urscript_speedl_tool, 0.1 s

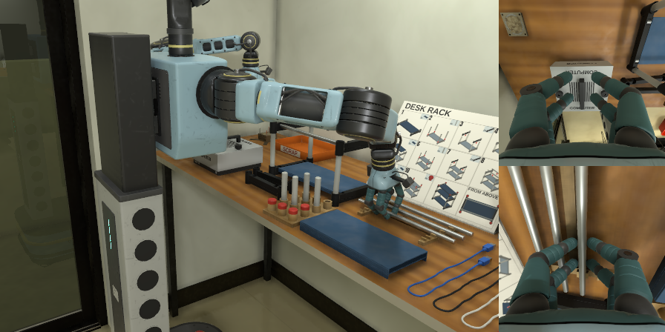R 375 497 1138, 17 98 11, -82 20 -53, 12, tips 19 -14 131, 19 15 131, -19 15 131, -19 -14 131. L 6 298 1641, 1 100 0, 55 0 -84, 25, tips 19 21 131, 19 -21 131, -19 -21 131, -19 21 131. Base. Camera 1297, 0 31 95, 100 -1 0

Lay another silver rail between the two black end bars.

speedl(in_tool([0.000, 0.000, 0.000, 0.00, 0.00, 0.00]), a=5) # right
rq_move(235) # right
set_thumb([0.000, 0.000, 0.000]) # right
set_index([0.000, 0.000, 0.000]) # right
set_middle([0.000, 0.002, -0.010]) # right
set_ring([0.000, -0.006, -0.009]) # right
speedl(in_tool([0.000, 0.000, 0.000, 0.00, 0.00, 0.00]), a=5) # left
rq_move(197) # left
set_thumb([0.000, 0.000, 0.000]) # left
set_index([0.000, 0.000, 0.000]) # left
set_middle([0.000, 0.000, 0.000]) # left
set_ring([0.000, 0.000, 0.000]) # left
set_base([0.000, 0.000, 0.00])
